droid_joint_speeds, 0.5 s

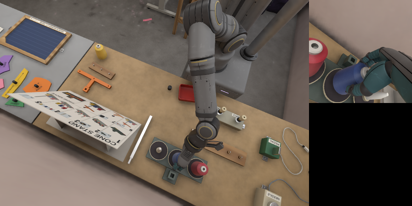R joints 42 47 57 109 82 -39 -93, 555 25 104, 0 1 -100, 98 -21 0, 43, tips 12 10 105, 18 65 105, 4 66 105. Torso joints 574. Base. Camera 620 -101 761, -35 -10 -93, -40 91 5

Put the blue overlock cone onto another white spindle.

[-0.03, 0.03, -0.04, 0.00, -0.06, 0.01, 0.05, 0.66, 0.000, -0.005, 0.001, 0.000, 0.002, 0.001, 0.000, 0.000, 0.000, 0.000, 0.000, 0.000, 0.000]
